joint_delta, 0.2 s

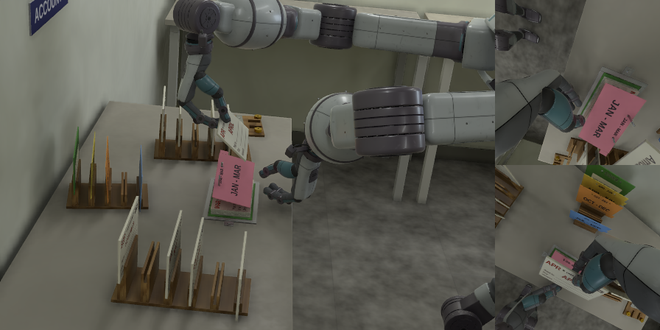R joints 115 22 -77 68 88 -105 46, 796 -54 214, -70 0 -71, 71 0 -70, 0, tips 20 49 152, 31 67 154, 6 67 153. L joints 126 34 -119 121 56 -41 -110, 666 -54 62, 70 -61 -38, 42 -8 90, 22, tips 21 -37 153, 30 -79 155, 6 -80 155. Torso joints 409. Base. Camera 709 1671 907, 1 -91 -42, -100 -5 8

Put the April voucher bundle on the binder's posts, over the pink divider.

R504501499502501502501500t504533485i498481491m501485492 L467514518531323451581499t500500500i500500500m500500500 T498 B500500500
